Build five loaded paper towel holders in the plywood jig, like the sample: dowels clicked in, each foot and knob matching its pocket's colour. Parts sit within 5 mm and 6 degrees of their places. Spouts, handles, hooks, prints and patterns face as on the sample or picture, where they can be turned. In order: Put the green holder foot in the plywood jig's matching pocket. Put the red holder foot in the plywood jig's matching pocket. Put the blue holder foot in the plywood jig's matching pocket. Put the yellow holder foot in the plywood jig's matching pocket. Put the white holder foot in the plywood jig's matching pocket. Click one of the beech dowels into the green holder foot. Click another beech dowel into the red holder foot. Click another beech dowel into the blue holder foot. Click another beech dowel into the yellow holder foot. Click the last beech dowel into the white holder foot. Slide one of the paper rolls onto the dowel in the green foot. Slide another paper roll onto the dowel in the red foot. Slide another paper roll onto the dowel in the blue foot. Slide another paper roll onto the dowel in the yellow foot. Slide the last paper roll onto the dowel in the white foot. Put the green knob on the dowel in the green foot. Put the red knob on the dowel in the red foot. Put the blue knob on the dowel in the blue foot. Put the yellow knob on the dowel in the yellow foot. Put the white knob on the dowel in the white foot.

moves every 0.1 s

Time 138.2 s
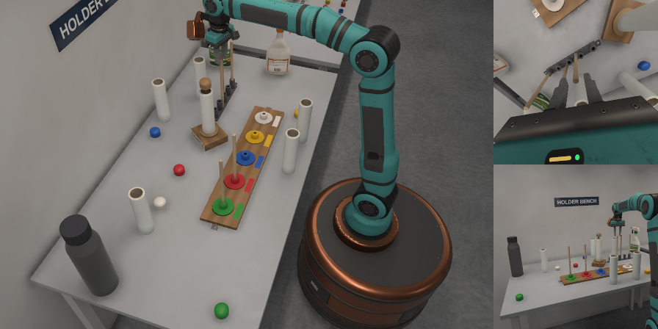C548 R483733586500600500442500418031

R500529499
R501522499
R501516499
R501509499
hold
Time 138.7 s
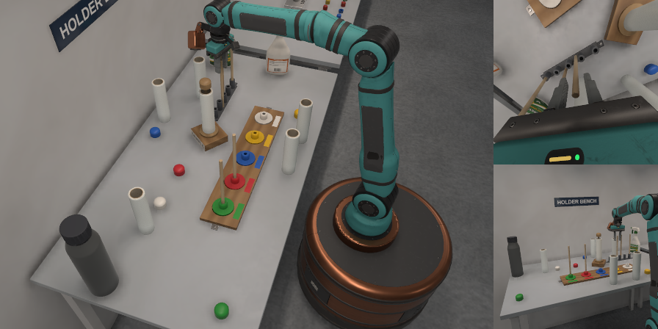C548 R483742586500600500442500418031

hold
R501498499500500500469
hold
hold
hold
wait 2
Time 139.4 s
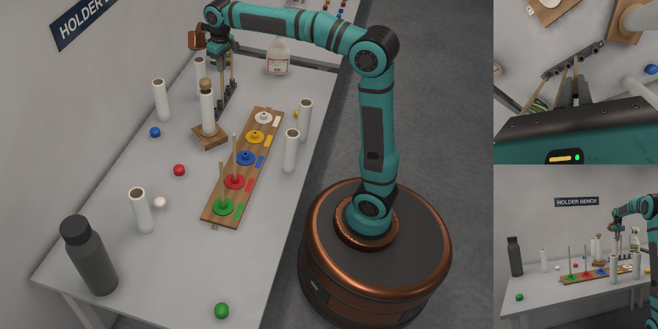C548 R483742586500600500442500418010

R501488499
R501477499
R501462498
R502455495
R505454484
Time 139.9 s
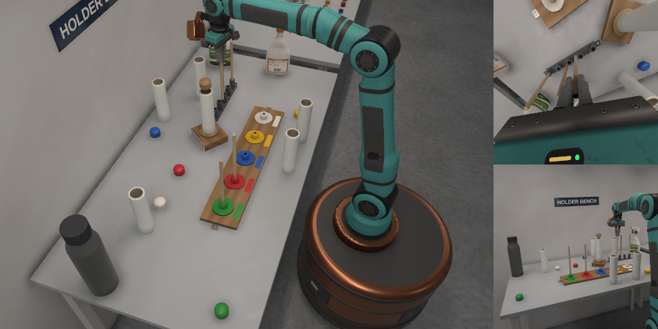C548 R483730585500600500442500418010

R509459470
R514469454
R518477444
R520486438
R521491437
